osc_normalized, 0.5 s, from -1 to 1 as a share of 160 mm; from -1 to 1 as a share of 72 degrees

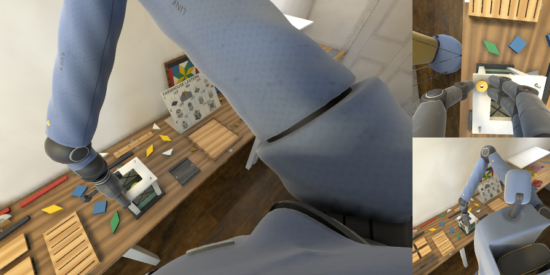R 498 174 210, 0 0 -100, 93 37 0, 27, tips 0 -25 177, 15 24 178, -15 24 178. Base. Camera 127 -32 903, 58 -26 -77, -40 -91 0

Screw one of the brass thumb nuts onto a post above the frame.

[0.005, -0.007, -0.005, 0.000, 0.000, 0.004, 0.65, 0.000, 0.000, 0.000, 0.000, 0.000, 0.000, 0.000, 0.000, 0.000, 0.000, 0.000, 0.000]
